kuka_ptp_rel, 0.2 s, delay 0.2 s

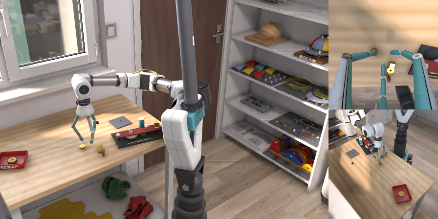R joints 84 32 -72 85 -102 100 22, 591 -92 831, -1 0 -100, -88 -48 1, 49, tips 0 -31 199, 27 15 199, -27 16 199. Torso joints 255. Base. Camera -378 1152 1854, 35 -80 -49, -91 -41 1

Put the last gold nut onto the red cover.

PTP_REL {A1 -0.03, A2 -0.06, A3 -0.07, A4 -0.23, A5 -0.03, A6 0.03, A7 -0.25}
GRIP(48.7)
